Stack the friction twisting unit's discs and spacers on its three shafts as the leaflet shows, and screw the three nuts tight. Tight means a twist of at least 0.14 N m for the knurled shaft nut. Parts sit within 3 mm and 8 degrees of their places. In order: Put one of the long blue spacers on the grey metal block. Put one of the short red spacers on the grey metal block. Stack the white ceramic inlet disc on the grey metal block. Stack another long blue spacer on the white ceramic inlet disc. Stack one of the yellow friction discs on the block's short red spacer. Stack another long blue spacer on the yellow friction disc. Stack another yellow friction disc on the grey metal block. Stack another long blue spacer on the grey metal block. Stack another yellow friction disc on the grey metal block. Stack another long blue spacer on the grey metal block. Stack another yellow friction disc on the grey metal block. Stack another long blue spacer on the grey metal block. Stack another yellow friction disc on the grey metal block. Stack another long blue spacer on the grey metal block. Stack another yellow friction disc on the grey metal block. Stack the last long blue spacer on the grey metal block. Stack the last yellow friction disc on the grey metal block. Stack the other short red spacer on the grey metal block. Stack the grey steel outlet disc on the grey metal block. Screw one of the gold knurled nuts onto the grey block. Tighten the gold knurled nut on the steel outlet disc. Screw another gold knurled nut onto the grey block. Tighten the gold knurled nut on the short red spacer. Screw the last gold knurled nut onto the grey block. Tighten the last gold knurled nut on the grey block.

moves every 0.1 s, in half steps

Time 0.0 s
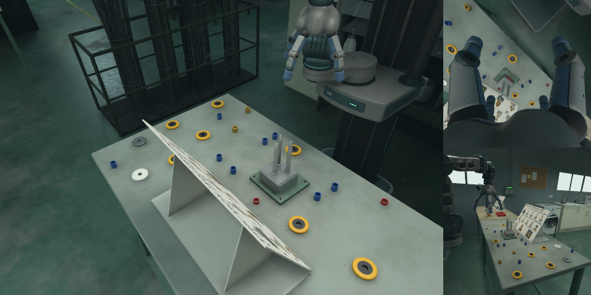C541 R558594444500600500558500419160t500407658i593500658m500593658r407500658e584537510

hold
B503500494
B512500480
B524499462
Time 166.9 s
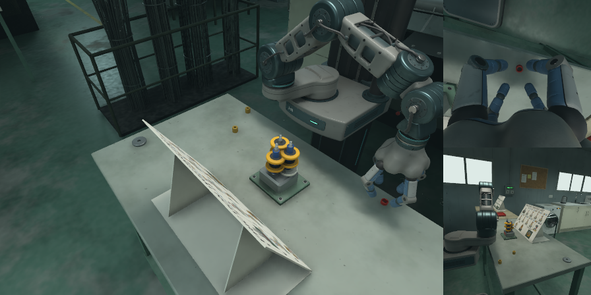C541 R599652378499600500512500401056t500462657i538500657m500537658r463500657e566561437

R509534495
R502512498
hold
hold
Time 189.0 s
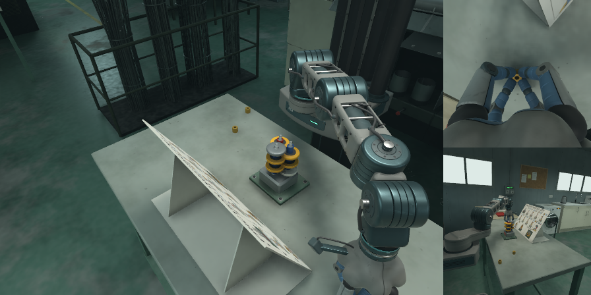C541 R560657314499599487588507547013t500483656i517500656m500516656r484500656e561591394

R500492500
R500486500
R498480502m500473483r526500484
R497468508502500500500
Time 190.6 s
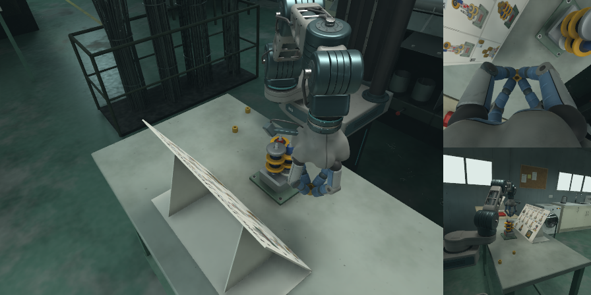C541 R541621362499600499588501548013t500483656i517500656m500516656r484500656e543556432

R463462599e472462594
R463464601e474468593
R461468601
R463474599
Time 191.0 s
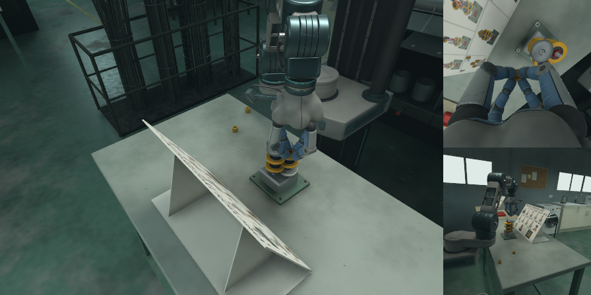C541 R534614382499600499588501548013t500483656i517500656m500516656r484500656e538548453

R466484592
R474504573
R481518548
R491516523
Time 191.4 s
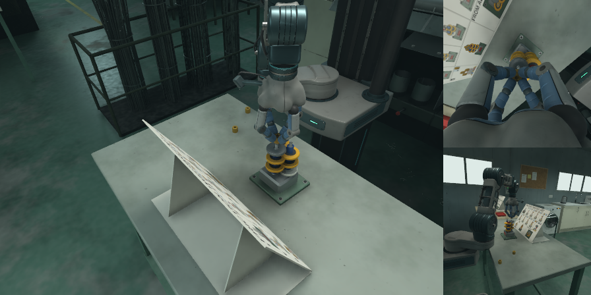C541 R529615395500600499588501548013t500483656i517500656m500516656r484500656e536544467

R497506508
hold
hold
hold
R502502500496500500500
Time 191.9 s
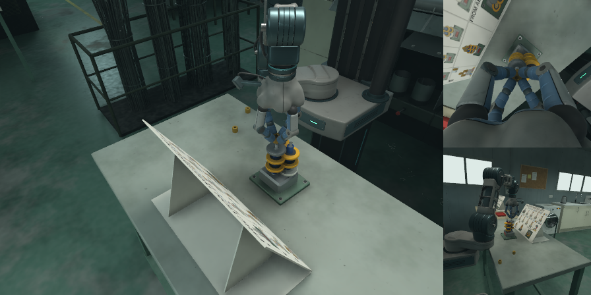C541 R529615396500600499588501548013t500483656i517500656m500516656r484500656e536544468

R502504502492500499500
R502508502
R500512500
R502516498504500500500
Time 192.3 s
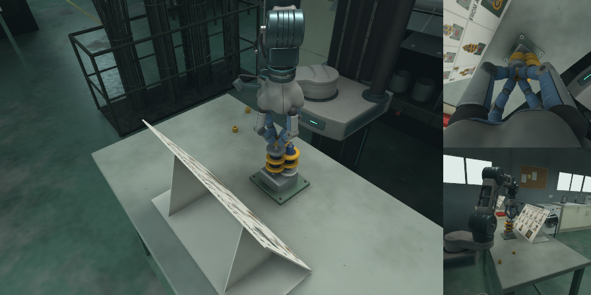C541 R529618396500600496588502548013t500483656i517500656m500516656r484500656e536543470

R500514500508500499500
R500512500
R500508500
R500504502502500502500t500515492i474501484r526501483
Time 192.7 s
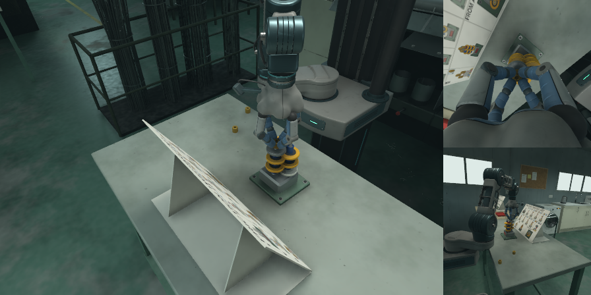C541 R529619396500600499588500548013t500483656i517500656m500516656r484500656e536544468

hold
hold
Ri473501483m500473482r526501483
hold
R500502500500524500500
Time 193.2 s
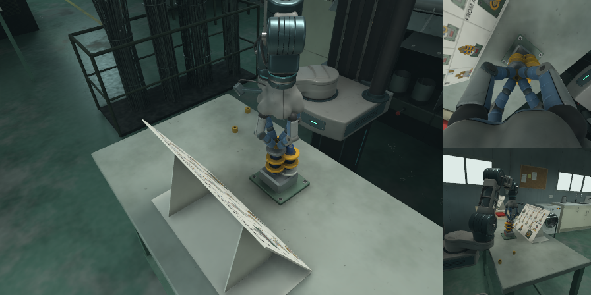C541 R529620396500600500588500548013t500483656i517500656m500516656r484500656e536544467

R500502500500570498500
R500502500500604498500
R498502500502614500500
R498502500502616500500i473501483m501472482r526501484
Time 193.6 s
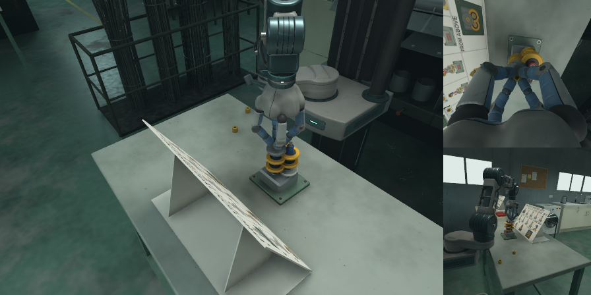C541 R529620396500600499599500487013t500483656i517500656m500516656r484500656e536544467

R498502500502618498500i473501483m501472482r526501484
R498502500500618498500i473501483m501472482r526501484
R498502500500616500500i473501483m501472482r526501484e498508502
R498502502502616500500i473501483m501472482r526501484
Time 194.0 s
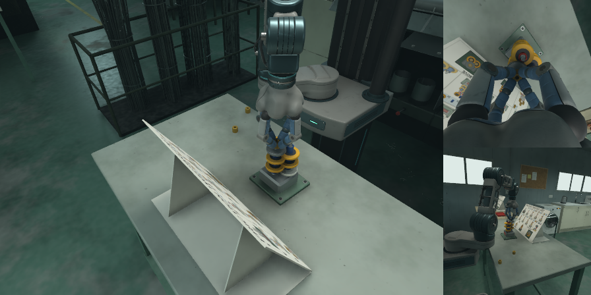C541 R529620396500600500557500418013t500483656i517500656m500516656r484500656e536544468

R498502502500618498500i473501483m501472482r526501484
R498502502500618498500i473501483m501472482r526501484
R498502502500618498500i473501483m501472482r526501484
R498502502500616498500i473501483m501472482r526501484
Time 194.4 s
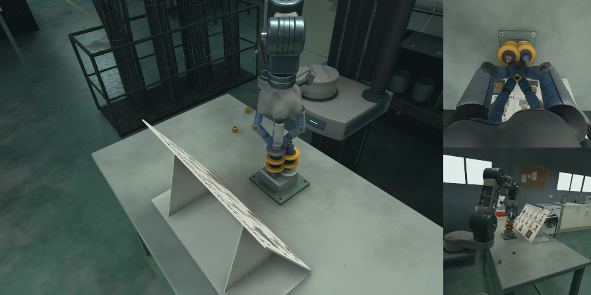C541 R529620396500600500477500403013t500483656i517500656m500516656r484500656e536544467

R498502502500616498500i473501483m501472482r526501484
R498502504500616498500i473502483m501472482r525502484
R498502504500618500500i473502483m501472482r525502484
R500502504500618500500i473502483m501472482r525502484
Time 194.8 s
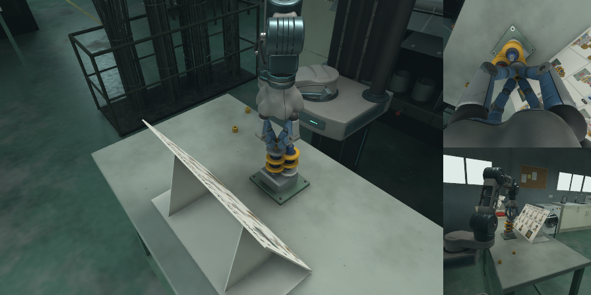C541 R529620396500600500418500443013t500483656i517500656m500516656r484500656e536543467

R500502504500618500500i472502483m501472482r525502484
R500500504500616498500i472502482m501472481r525502484
R500500504500616500500i472502482m501472482r525502484
R500502502500616500500i472502482m501472482r525502484
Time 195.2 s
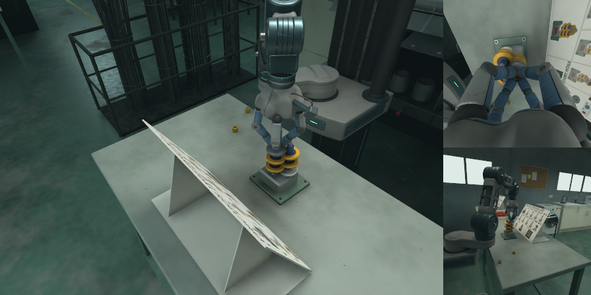C541 R529620396500600500406500533013t500483656i517500656m500516656r484500656e537542467

R500500502500618500500i472502482m501472482r525502484
R500500502500618500500i472502482m501472482r525502484e498504504
R500500502500616500500i472502482m501472482r525502484
R500500502500594500500i472502482m501472482r525502484
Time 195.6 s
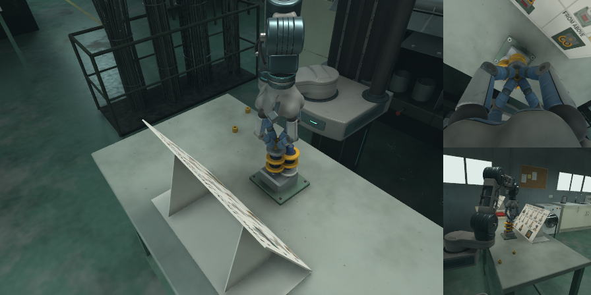C541 R529620396501600500453500588013t500483656i517500656m500516656r484500656e536543467

R500500502500558500500i472502482m502473482r525502484
R500500502500530502500i472502482m502472482r525502484
R500500502500520502500i472502482m502472482r525502484
R498500500500518500500i472502482m502472482r525502484
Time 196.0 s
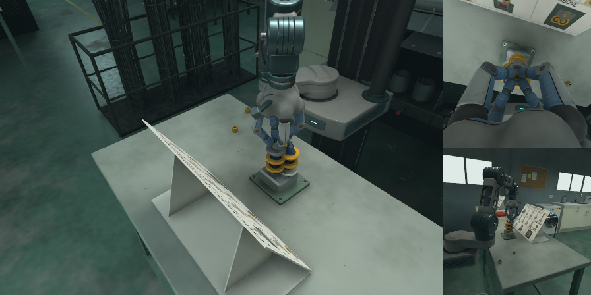C541 R529620396500600500490500600013t500483656i517500656m500516656r484500656e537542467

R494498501500518500500i472502482m502472482r525502484e515484492
R498500500500518500500i472502482m502472482r525502484e535476488
R500500500502518502500i473502483m502473482r526502484e545482489
R502500502500518502500i473502482m502472482r526502484e545490489
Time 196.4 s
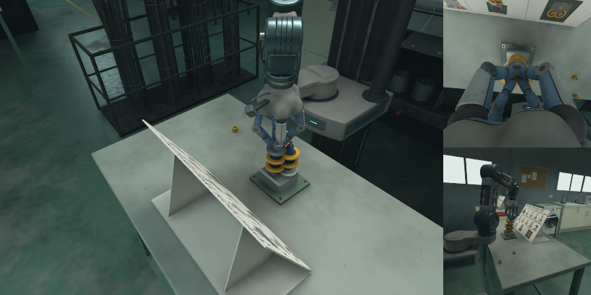C541 R529620396501600500505500600013t500483656i516500656m500516656r484500656e542539466

R500500500500518502500i473502482m502472482r526502484e543494487
R500500502502518502500i473502482m502472482r526502484e543498487
R500500500502518502500i473502482m502472482r526502484e543500485
R500500502502518502500i473502482m502472482r526502484e543500485
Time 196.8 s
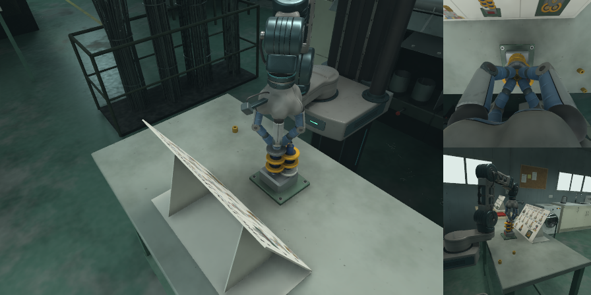C541 R529620396501600500518500598013t500483656i516500656m500516656r484500656e551538463

R502500502500512502500t500514493i473502482m502472482r526502484
Ri473502482m502472482r526502484
Ri473502482m502472482r525502485
Ri473502482m502473482r525502485
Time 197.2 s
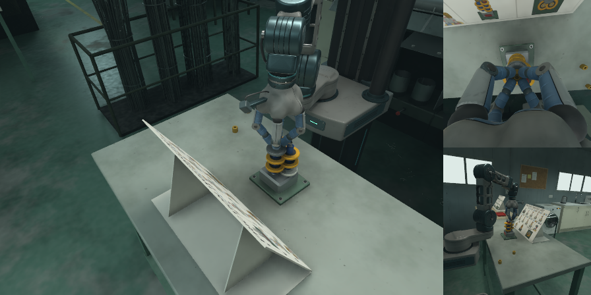C541 R529620396500600500523500597013t500483656i517500656m500516656r484500656e554538463

Ri473502482m502473482r525502485
Rt500509496i483501490m501483490r516501492
R500496502t500502500i497500499m500497499r503500499
R500492502500482500500t500498500i502500500m500502500r498500500
R500486502500440500500
R498484500500404500500
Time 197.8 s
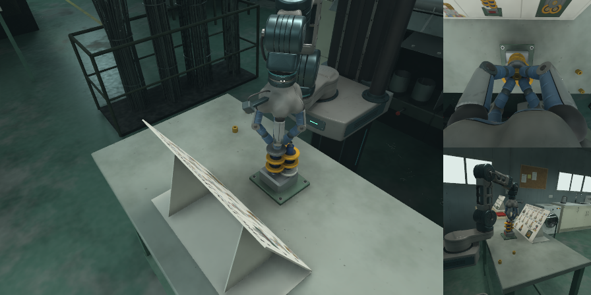C541 R529619397500600500514500599018t500481657i519500657m500518657r482500657e553538463

R498492498500388500500
R500498498500386500500i501500500m500503500r498500500
R500500500500386500500t500499501i502500501m500503501r497500501
R500500502500386500500t500498501i502500501m500503501
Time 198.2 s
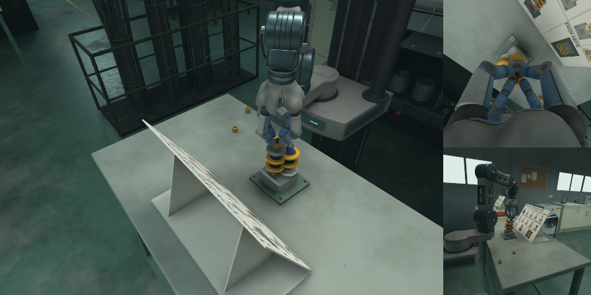C541 R529617396500600500439500579019t500481656i519500657m500519657r481500656e550538464

R500500500500386500500t500498501
R500500500500386500500r499500501
R500500500500386500500i501500500
R498500500500386500500
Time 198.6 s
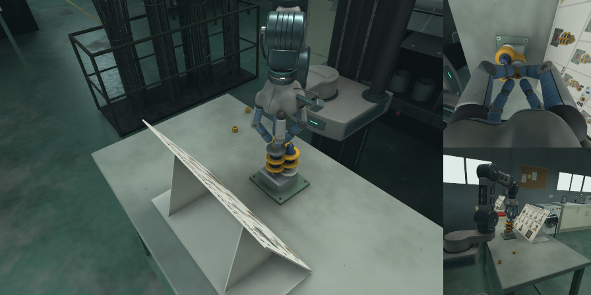C541 R529617396500600500400500508023t500479657i520500657m500521657r479500657e547538465

R498500500500386500500
R500500500500386500500
R502500500500386500500
R500500500500386500500
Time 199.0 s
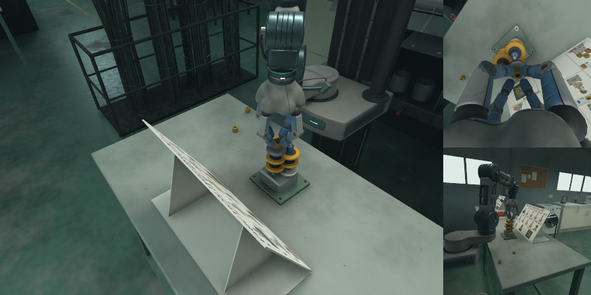C541 R529617396500600500434500425023t500479657i521500657m500521657r479500658e544539466

R500500500500386500500
R500500500500386500500
R500500500500386500500
R500500500500386500500
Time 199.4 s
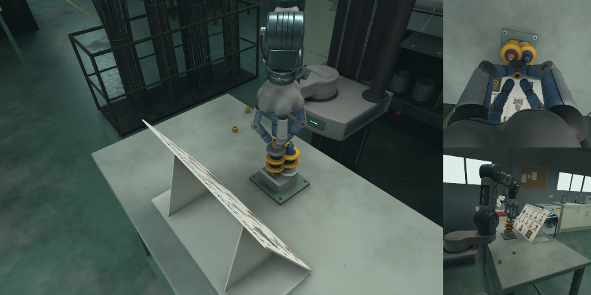C541 R529617396500600500511500401023t500479657i521500657m500521657r479500658e542539466

R500500500500386500500
R500500500500386500500
R500498500500386500500
R500500500498388500500
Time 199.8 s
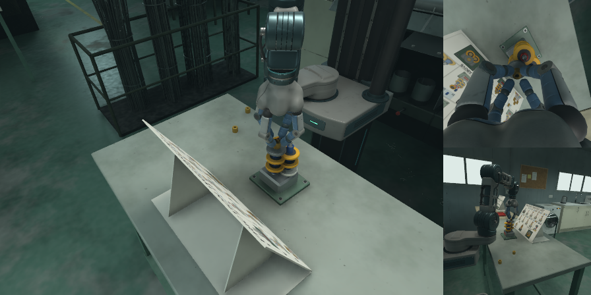C541 R529617396500600500581500441023t500479657i521500657m500521657r479500658e541539466

R500500500498386500500
R500500500500386500500
R500500500500386502500
R500502500500386502500
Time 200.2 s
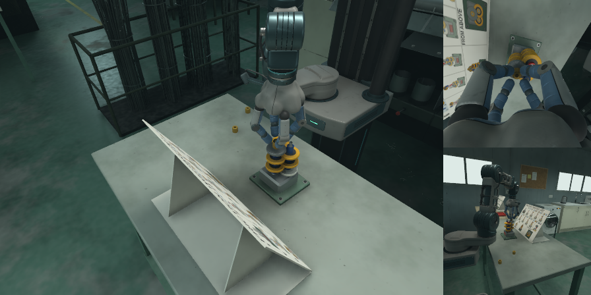C541 R529617396500600500598500519023t500479657i521500657m500521657r479500658e540540467

R500508502498386500500
R500512500500404500500
R500508500500446500500
hold
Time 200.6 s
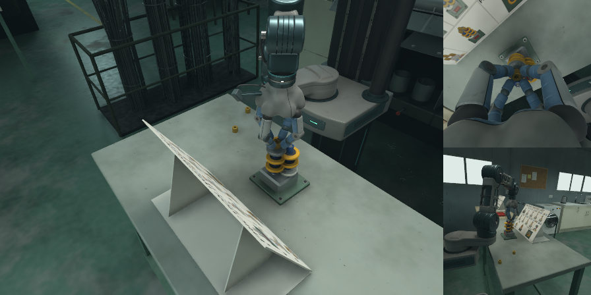C541 R529619396500600500567500575023t500479657i521500657m500521657r479500658e539540466

hold
Rt500503500i497500500m500497500r504500500
Rt500504500i495500500m500495500r505500500
Rt500504500r505500500
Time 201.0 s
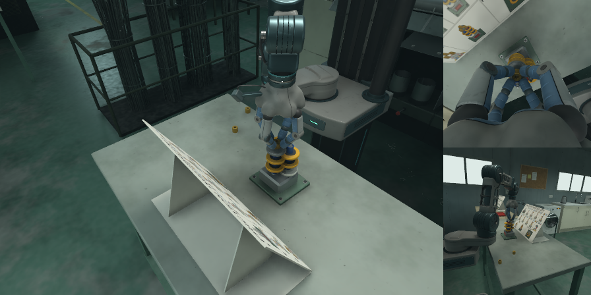C541 R529619396500600500566500575018t500481657i519500657m500519657r481500658e539540467

Rt500499500i495500500m500495500r501500500
Rt500502499i497500498m500497498r504500498
Rt500505498i494500497m500494497r508500496
R500500500500502500500t500504499i496500498m500496498r506500497
R500500500500536500500t500503499i496500498m500496498
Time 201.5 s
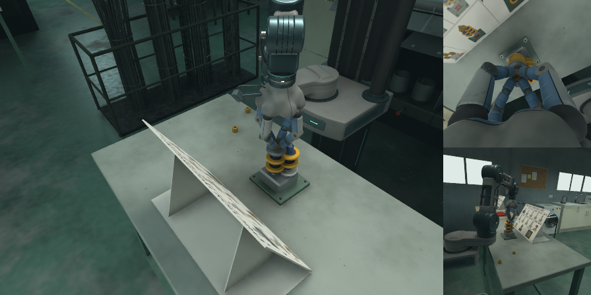C541 R529619396500600500567500574016t500482657i517500657m500517658r482500658e539540467

R500500500500580500500
R500500500500608500500
R500500500500614500500r506500497
R498500502500614500500t500503498i495500497m500495497
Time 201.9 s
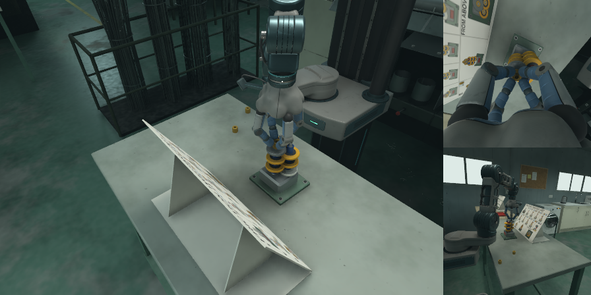C541 R529619396500600500599500516016t500482657i517500657m500517657r482500658e540540466

R498500502500614500500t500504498m500494497r507500497e498500500
R500500500500614500500
R498500502500614498500t500503499
R500500502500614498500
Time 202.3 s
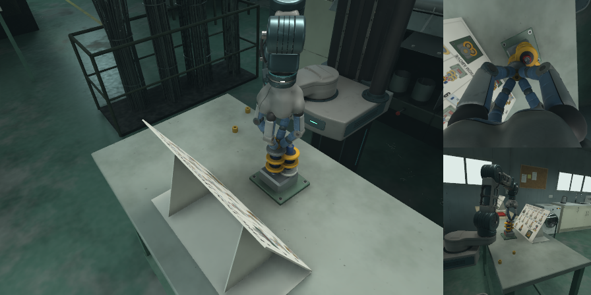C541 R529619396500600500579500438016t500482657i517500657m500517657r482500658e540540466

R500500502500614498500
R500500502502614500500
R500500502502614500500
R500500502500614500500
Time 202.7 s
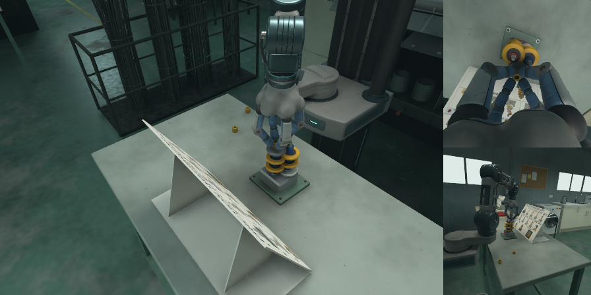C541 R529619396500600500508500400016t500482657i517500657m500517657r482500658e542539466

R500500502500614500500
R500500502500614498500
R500500502500614498500
R500500502500614500500
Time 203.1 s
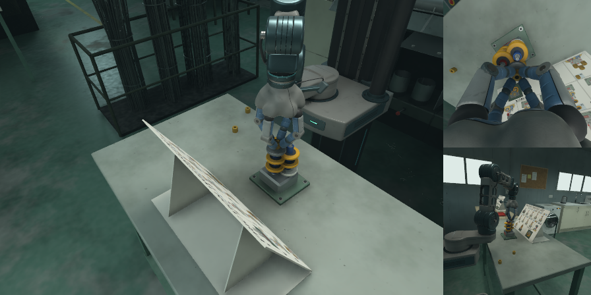C541 R529619396500600500432500427016t500482657i518500657m500517657r483500658e544539465

R500500502500614500500
R500500502500614500500
R500500502500614500500
R500500502500614498500e508500497
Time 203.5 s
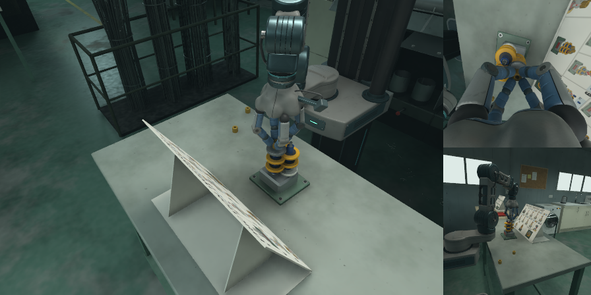C541 R529619396500600500400500501016t500482657i518500657m500517657r483500657e547538465

R500500502500614498500
R500500502500614500500
R500500500500614500500
R500500500500614500500
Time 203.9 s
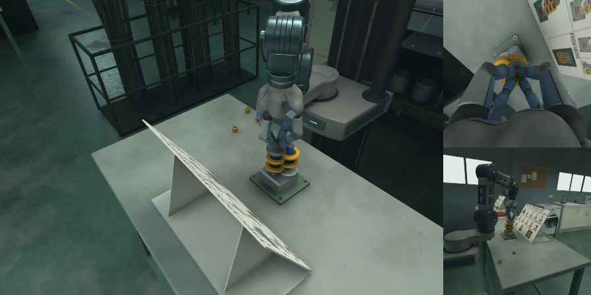C541 R529619396500600500433500574016t500482657i518500657m500517657r483500657e550538464

R500500500500614500500
R500500500500614500500
R500500500500612500500
R500500500502578500500
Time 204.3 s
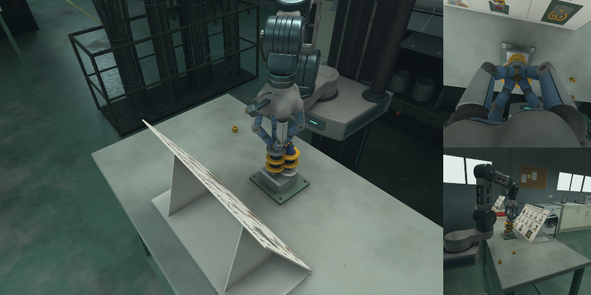C541 R529619396500600500509500600016t500482657i518500657m500517657r483500658e554538462

hold
R500500502500506500500
hold
hold
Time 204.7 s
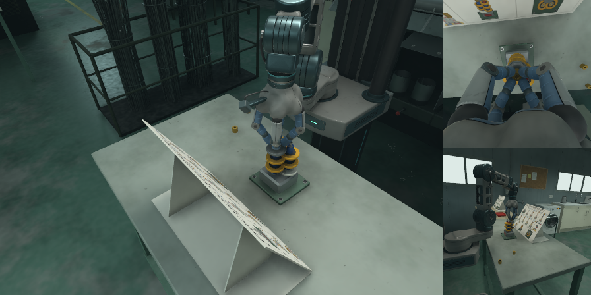C541 R529619396500600500524500597016t500482657i518500657m500517657r483500658e555538462

R500496500t500502499i497500499m500497499r504500499
R500494500500492500500t500501500i499500500m500499500r501500500
R500490500500454500500t500498500i502500500m500502500r498500500
R500486500500412502500t500497500i503500500m500503500r498500500e479500510
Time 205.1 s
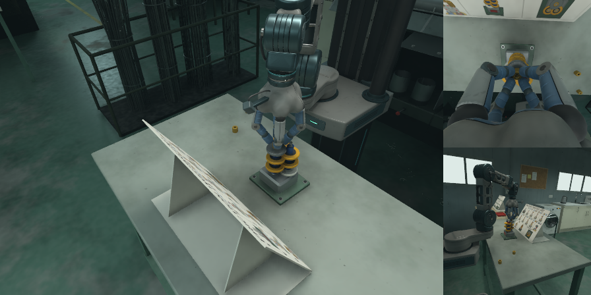C541 R529618396500600500502500600018t500481657i519500657m500518657r482500658e554538462

R498492500500390500500
R498498502500386500500i501500500r497500500
R500500500500386500500i501500500m500502500
R502500500500386500500m500501500
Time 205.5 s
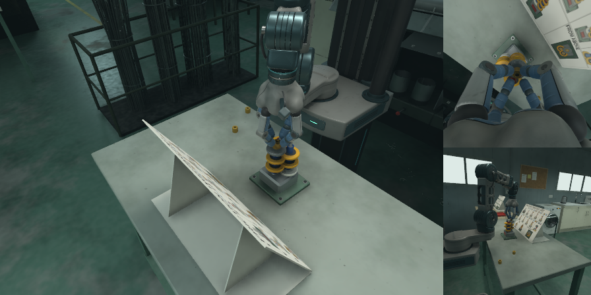C541 R529617396500600500435500576023t500479658i521500657m500521657r479500658e550538464

R500500500500386500500
R498500500500386500500
R500500500500386500500
R500500500500386500500
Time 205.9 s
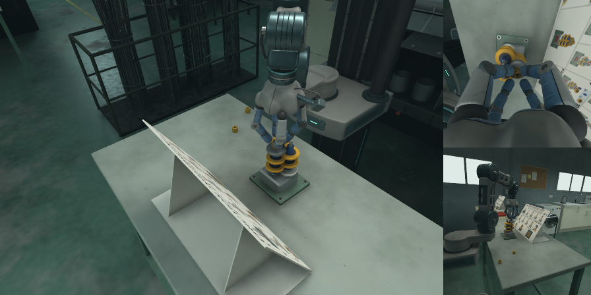C541 R529617396500600500400500504023t500478658i521500657m500521657r478500658e547538465

R500500500500386500500
R500500500500386500500
R500500500500386500500
R500500500500386500500
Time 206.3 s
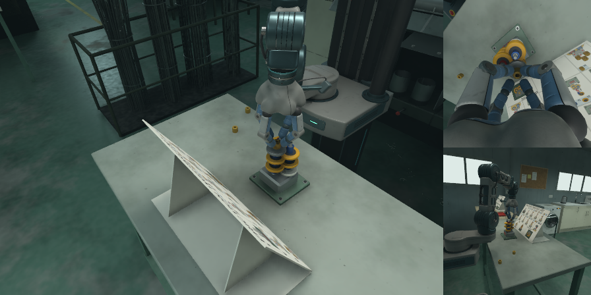C541 R529617396500600500430500429023t500478658i521500657m500521657r478500658e544539466

R500500500500386500500
R500500500500386500500
R500500502502388500500
R500498500500388500500
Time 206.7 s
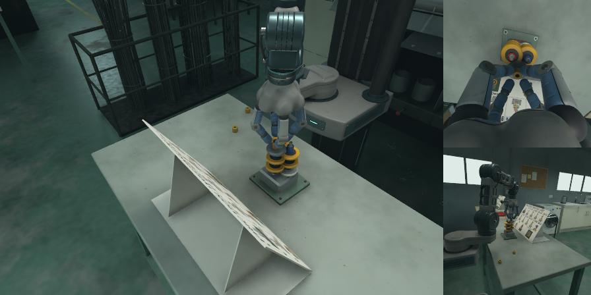C541 R529617397500600500504500400023t500478658i521500657m500521657r478500658e542539466

R500500500500386500500
R500500500500386500500
R500500500500386500500
R500500500500386500500
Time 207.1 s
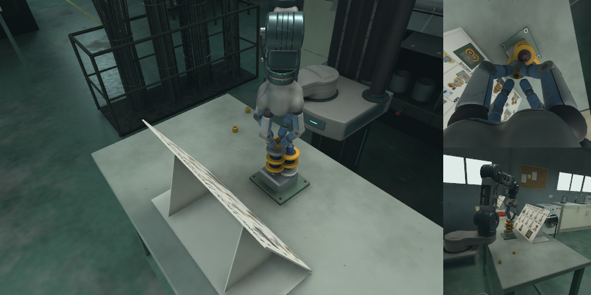C541 R529617396501600500583500444023t500478658i521500657m500521657r478500658e541539466

R500500500500386500500
R500500500498386500500
R500500500498386500500
R500500500498386502500
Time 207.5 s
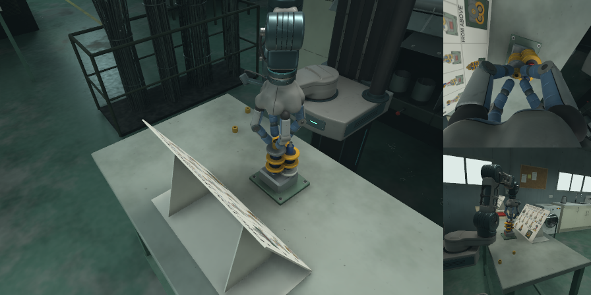C541 R529617397500600500597500523023t500478658i521500657m500521657r478500658e540540467

R500508500500386502500
R500514500500394500500
R498510500500432500500
hold
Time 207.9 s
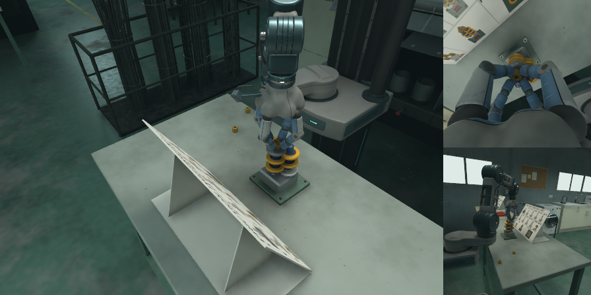C541 R529619396500600500566500575023t500478658i521500657m500521657r478500658e539540466

hold
hold
R500500500500500500500t500505500i496500500m500495500r506500499
hold
Rt500505500i496500500m500495500r506500500
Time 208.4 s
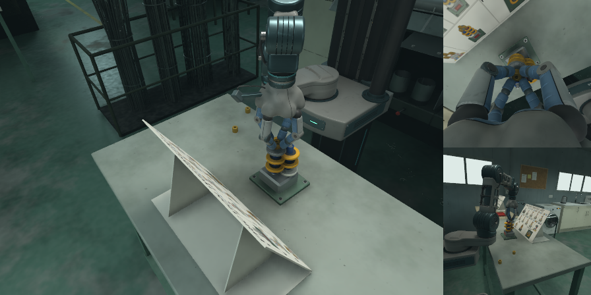C541 R529619396500600500566500575018t500482658i519500657m500518658r481500658e539540466

Rt500500499i496500501m500499500r500500499
Rt500503498i498500499m500497498r503500498
Rt500506497i494500497m500492496r508500496
R500500500500508500500t500505498i497500497m500494497r507500497
R500500502500546500500t500504499i497500498r506500498
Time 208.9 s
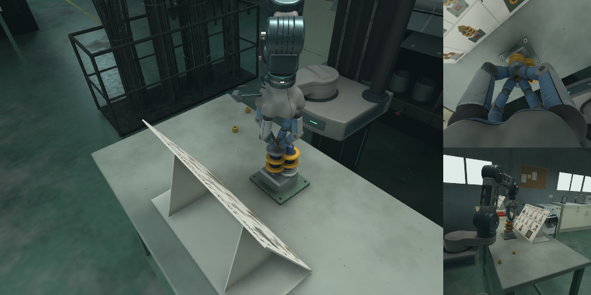C541 R529619396500600500568500574016t500483657i517500657m500517657r482500657e539540466

R500500502500588500500
R500500500500610500500m500495498
R500500500500614500500i496500498r506500497
R500500500500614500500i495500498m500494497r507500497e498500500
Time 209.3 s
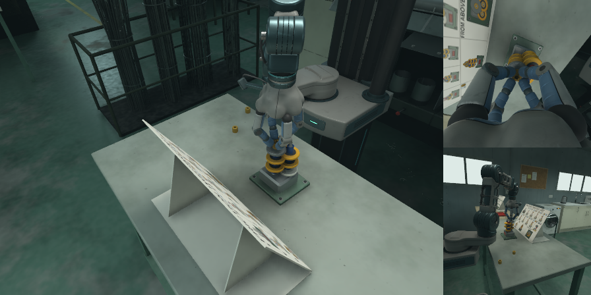C541 R529619396500600500599500512016t500482658i518500657m500518658r482500658e540540466

R500500502500614500500t500505498m500493497
R500500502500614498500
R500500500500614498500
R500500500500614500500
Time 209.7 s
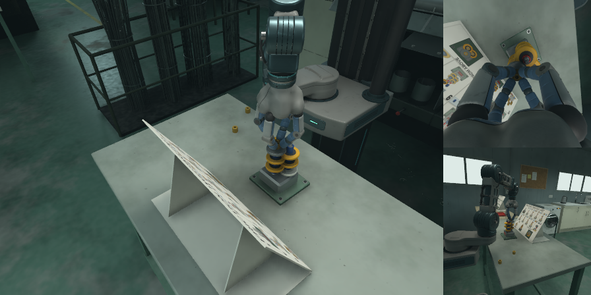C541 R529619396500600500576500435015t500483658i517500657m500517658r482500658e540539466

R500500502500614500500
R500500502500614498500
R498500502500614498500
R498500500502614500500
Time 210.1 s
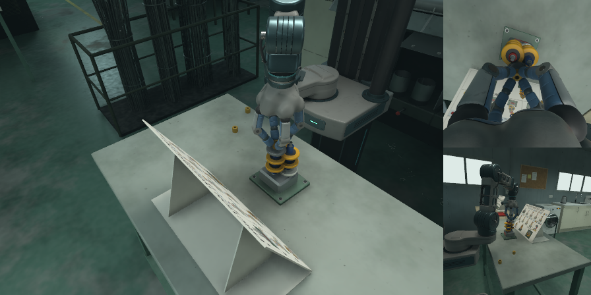C541 R529619396500600499503499400015t500483658i517500657m500518658r482500658e542539466

R500500500502614500500
R500500502500614500500
R500500502500614500500
R500500502500614500500
